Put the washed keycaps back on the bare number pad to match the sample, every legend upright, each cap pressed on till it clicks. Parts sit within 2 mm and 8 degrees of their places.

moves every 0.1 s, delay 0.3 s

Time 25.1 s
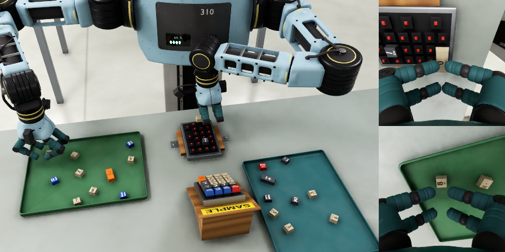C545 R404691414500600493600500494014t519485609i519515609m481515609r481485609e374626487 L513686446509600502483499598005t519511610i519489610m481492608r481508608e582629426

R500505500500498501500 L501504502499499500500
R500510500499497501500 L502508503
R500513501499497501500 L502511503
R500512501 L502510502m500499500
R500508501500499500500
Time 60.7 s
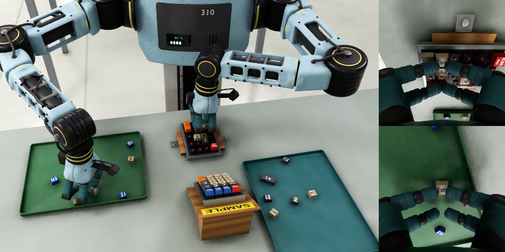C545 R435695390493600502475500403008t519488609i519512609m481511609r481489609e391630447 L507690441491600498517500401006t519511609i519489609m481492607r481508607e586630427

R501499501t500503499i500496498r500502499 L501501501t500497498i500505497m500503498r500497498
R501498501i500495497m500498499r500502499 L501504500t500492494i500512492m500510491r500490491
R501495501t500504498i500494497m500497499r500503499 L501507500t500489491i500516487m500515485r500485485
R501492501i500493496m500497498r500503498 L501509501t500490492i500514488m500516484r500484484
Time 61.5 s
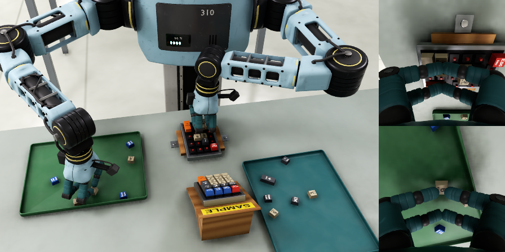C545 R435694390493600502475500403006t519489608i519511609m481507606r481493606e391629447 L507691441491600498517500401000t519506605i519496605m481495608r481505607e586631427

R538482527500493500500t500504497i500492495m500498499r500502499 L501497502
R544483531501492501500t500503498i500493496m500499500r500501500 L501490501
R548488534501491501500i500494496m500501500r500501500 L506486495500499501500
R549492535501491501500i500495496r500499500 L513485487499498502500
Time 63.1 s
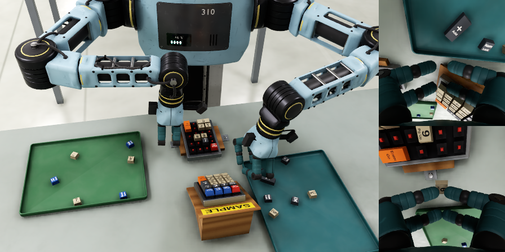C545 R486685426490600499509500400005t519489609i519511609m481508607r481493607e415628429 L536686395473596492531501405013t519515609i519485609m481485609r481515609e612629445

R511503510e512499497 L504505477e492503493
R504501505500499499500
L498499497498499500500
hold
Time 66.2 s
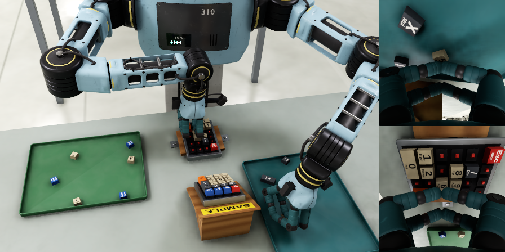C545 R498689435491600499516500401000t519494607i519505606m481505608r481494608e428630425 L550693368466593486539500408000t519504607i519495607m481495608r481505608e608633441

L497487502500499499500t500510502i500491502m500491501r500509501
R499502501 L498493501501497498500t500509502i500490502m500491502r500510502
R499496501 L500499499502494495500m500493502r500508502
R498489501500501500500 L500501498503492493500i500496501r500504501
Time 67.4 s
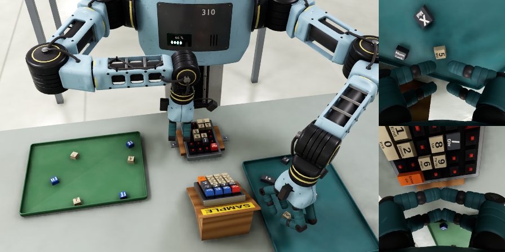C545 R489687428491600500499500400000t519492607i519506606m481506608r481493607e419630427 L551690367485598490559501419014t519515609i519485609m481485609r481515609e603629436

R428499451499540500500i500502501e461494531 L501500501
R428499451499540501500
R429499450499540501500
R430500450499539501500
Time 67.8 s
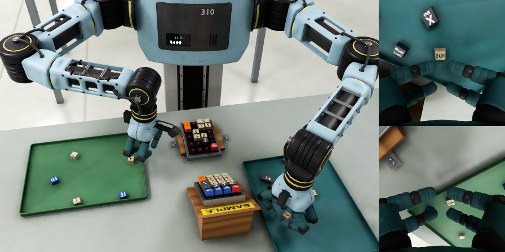C545 R467687413493600504458501409013t519485609i519514609m481515609r481486609e401629437 L552690367494600495567501426014t519515609i519485609m481485609r481515609e598628433

R435505453499536500500
R443510459499532500500
R456511468499525501500
R470509478498518501500
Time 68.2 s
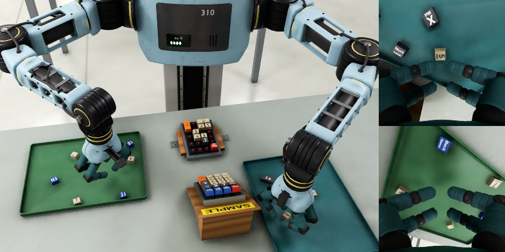C545 R444687397496600507423501436014t519485609i519515609m481515609r481485609e392628446 L552691367495600496568501427014t519515609i519485609m481485609r481515609e598629433

R484505488
R493502495499505501500
hold
hold
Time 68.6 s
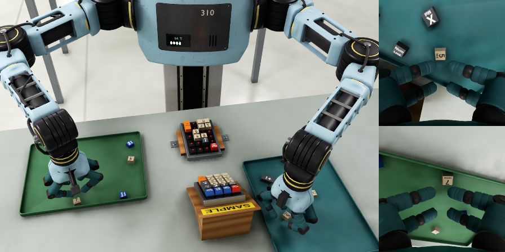C545 R430690386498600508409501460014t519485609i519515609m481515609r481485609e391629447 L552691367495600496568500427014t519515609i519485609m481485609r481515609e598629433

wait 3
R501499501
R502499501 L501500501
hold
hold
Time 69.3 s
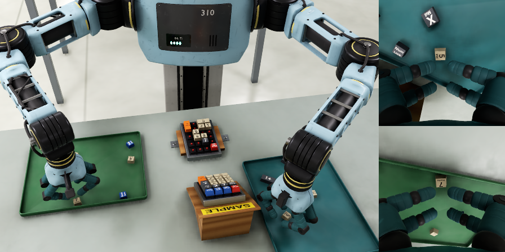C545 R429690385497600507407500462014t519485609i519515609m481515609r481485609e391630447 L552691367495600496568501427014t519515609i519485609m481485609r481515609e598629433

L501499501
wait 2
L500505503499498500500
L500511503499496500500
L500514504
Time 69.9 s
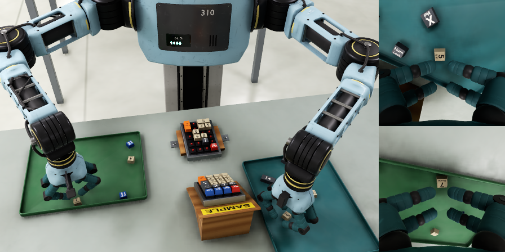C545 R430690385497600507408500462014t519485609i519515609m481515609r481485609e391630447 L552691367495600496568501427014t519515609i519485609m481485609r481515609e598629433

L500512503
L500508502500499500500
Lt500495500i500505500m500505500r500495500
L500502501
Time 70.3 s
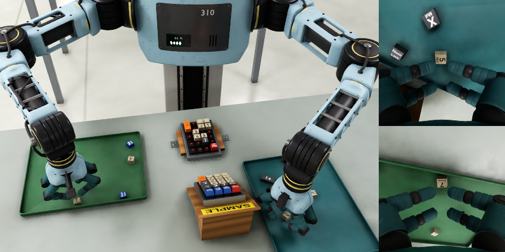C545 R430690385497600507408500462014t519485609i519515609m481515609r481485609e391630447 L552693367495600495570500429014t519515609i519485609m481485609r481515609e598630433

Lt500499500i500501500m500501500r500499500
Lt500499498i500503497m500503497r500497497
hold
Lt500496498i500505498m500504498r500496498
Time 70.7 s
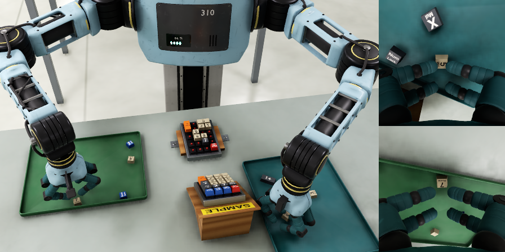C545 R430690385497600507408500462014t519485609i519515609m481515609r481485609e391630447 L552695367495600495571500429008t519512610i519487609m481488609r481512609e598631433

hold
hold
hold
L500500501t500497499i500505498m500501500r500499500
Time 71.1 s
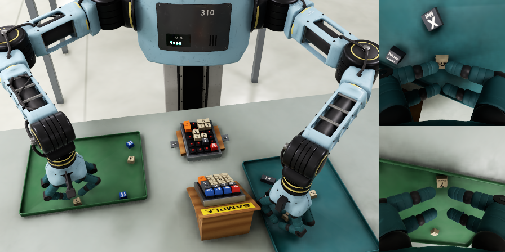C545 R430690385497600507408500462014t519485609i519515609m481515609r481485609e391630447 L552695367495600495571500429006t519511608i519489608m481491607r481509607e598631433

L500498501i500505497m500502499r500498499
L500496501t500496498i500506497r500497499
L500492502t500495497i500507496m500503498r500497498
L500487509500501500500i500508495m500503498r500497498
L498484519500503500500
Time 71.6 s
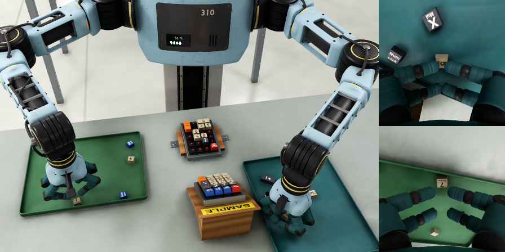C545 R430690385497600507408500462014t519485609i519515609m481515609r481485609e391630447 L552695367495600495571500429006t519511609i519489609m481493606r481507607e598630433

L494482536499507500500i500507495m500502499r500498499e520490514
L491481554500510500500t500496498i500507496m500501500r500499500e527488520
L486481570500514500500i500506496
L480483581501516500500t500497499i500506497
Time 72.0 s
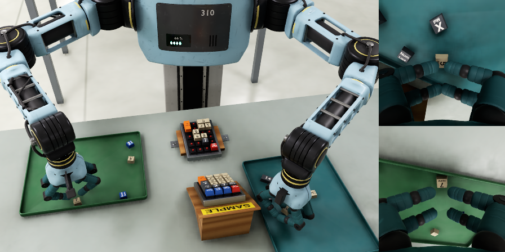C545 R430690385497600507407500462014t519485609i519515609m481515609r481485609e391630447 L552691371495600495569500428005t519510609i519489609m481493606r481506606e600629434

L472488584501518501500i500505497m500501500r500500499
L465493582501518501500m500499500r500501500
L456498576501519501500t500498499i500504498
L448500570502519500500i500503498m500499501r500501501
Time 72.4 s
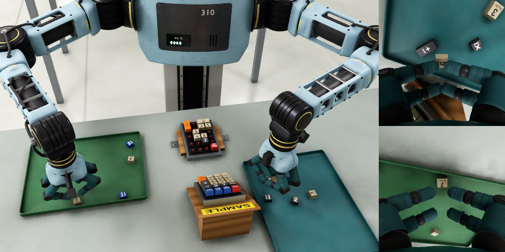C545 R430690385497600507407500462014t519485609i519515609m481515609r481485609e391630447 L546685392495600494558498418005t519510609i519489609m481493607r481506607e609626442

L439500564502519500500m500499501e467499469
L433500558502518501500e452499462
L432501551501517501500
L435503543501515501500
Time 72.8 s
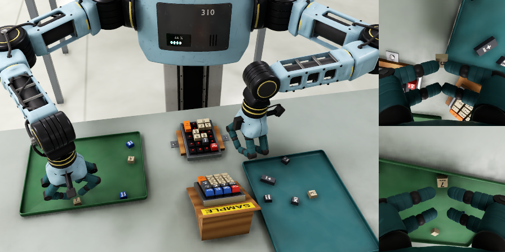C545 R430690385497600507408500462014t519485609i519515609m481515609r481485609e391630447 L532685416493600495540498408005t519511610i519489609m481492607r481508607e610626442

L448504533501512501500
L463504523501508501500r500501500
L480503513500505501500
L491502507m500499500
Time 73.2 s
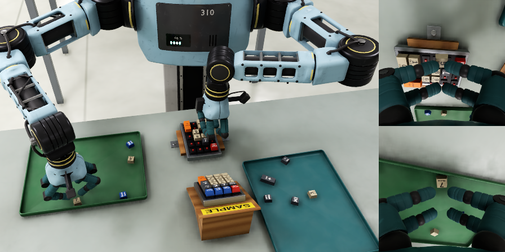C545 R430690385497600507408500462014t519485609i519515609m481515609r481485609e391630447 L511685431493600497523499403005t519511610i519489609m481492608r481508608e593625430

hold
hold
L500500501500500501500m500501500r500499500
hold
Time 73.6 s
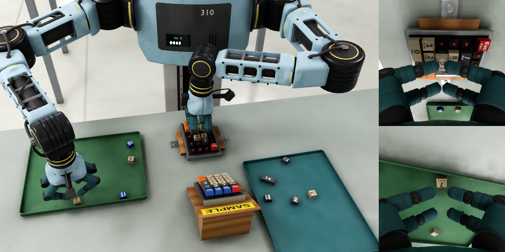C545 R430690385497600507408500462014t519485609i519515609m481515609r481485609e391630447 L503686435492600498517499402005t519511610i519489609m481491608r481509608e583626426

Lt500498498
R501502501500499500500 L501502501
R500508501499497500500 L501507500501500500500
R500512501 L500511500t500498499
R500513501499497500500 L500511500
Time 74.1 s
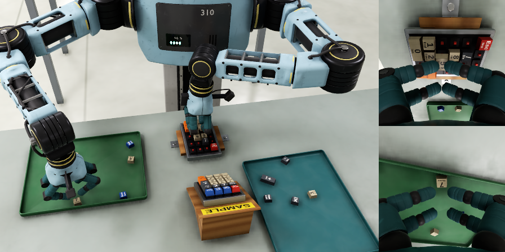C545 R430690385497600507408500462014t519485609i519515609m481515609r481485609e391630447 L503686435491600498517500401005t519510609i519489609m481492608r481508608e583627426

R500510501 L500508501
R501506501500499500500
Rt500505500i500495500m500495500r500505500 Lt500499500i500502499
R501501501 L501497501t500500499i500501500
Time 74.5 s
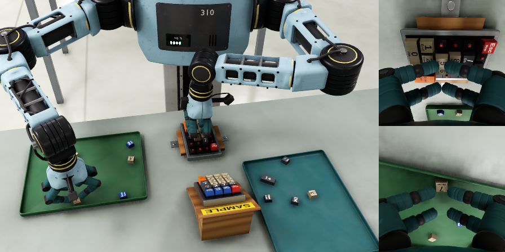C545 R429694385497600506409500459014t519485609i519515609m481515609r481485609e391631447 L503689435492600499517500401005t519510609i519489609m481492608r481508608e583628426

Rt500501500i500499500m500499500r500501500 L501495501t500502500i500498500m500498500r500502500
Rt500502498i500496497m500497497r500503497 L501494501t500503500i500497500m500497500r500503500
L501495501t500499500i500501499m500504501r500496501
Rt500503498i500495497m500496498r500504498 Lt500499500i500501500m500504501r500496501
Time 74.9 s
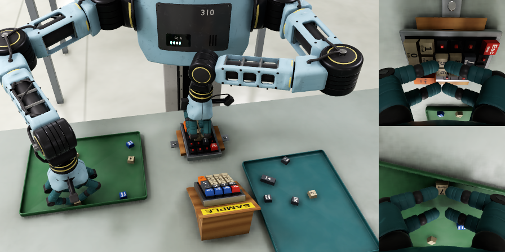C545 R429695385497600506409500459008t519488609i519512609m481511609r481489609e391631447 L503690435492600499517500401006t519511609i519489610m481492608r481508608e583629426

R501499501t500503499 L501500501t500499500i500501500m500504501r500496501
R501498501i500497499 L500503501t500497498i500504498m500502498r500498498
R501496501i500496498r500502499 L500506501t500493495i500511492m500509492r500491492
R500493501t500503498i500494497m500498499r500502499 L500508501t500495500i500505500m500503500r500498500
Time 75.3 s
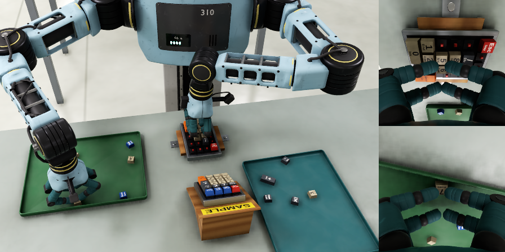C545 R429695385497600506409500459006t519489608i519511608m481509606r481492607e391631447 L503688435492600499517500401007t519511609i519488609m481493609r481507609e583628426

R502489503500498500500t500504498m500497499r500503499e500492499 L501509501t500497502i500503502m500502501r500498501
R506485505500494500500i500493496r500503498e500491499 L501508501t500500502i500499502m500501500r500499500
R514483509500485500500t500505497i500492495m500497498r500503498 Lt500496498i500507496m500509493r500491493
R524482514500474500500t500506497i500491495m500496498r500504498 Lt500492494i500513490m500515486r500485486
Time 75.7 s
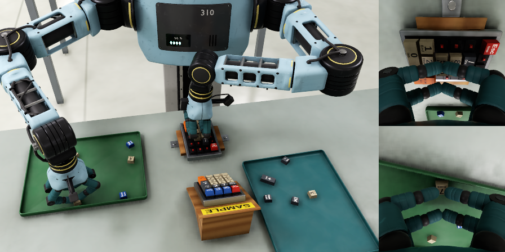C545 R429694385497600506409500459006t519489609i519511609m481507606r481493606e391631447 L503690435492600499517501401000t519506608i519494607m481494609r481506609e583629426

R534482520500462500500t500505497i500492495m500497498r500503498 L501502501t500491492i500516487m500518483r500482483
R542482524500453501500i500493495m500498499r500502499 L501493501t500491494i500514489m500517484r500483485
R548485527501447501500t500503498i500494496m500499500r500501500 L504487499500502501500
R551490528501444501500m500500501r500500501 L509485496500506501500
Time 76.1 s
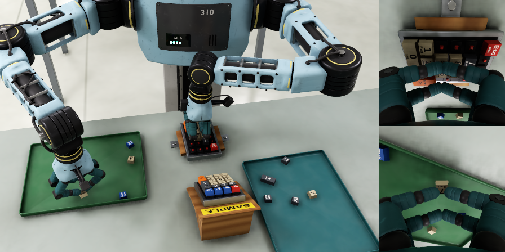C545 R434689388496600505418500442005t519489609i519511609m481506606r481494606e391629447 L503691435492600499517500401000t519505606i519495606m481495609r481505608e583629426

R554495528501443500500i500496497m500501500r500499500e517498483 L520488489500512501500t500493494i500512490m500514486r500486487
R555498527501443500500t500502499m500501500r500499500e520498481 L532493480500520500500t500499498i500504496m500505493r500495494
R557499527501443500500i500497498m500501500e525497478 L546497471500529500500t500507501i500494501m500494499r500506499
R558500527501443500500e528498477 L558499464500536500500t500509503i500490503m500490501r500510501
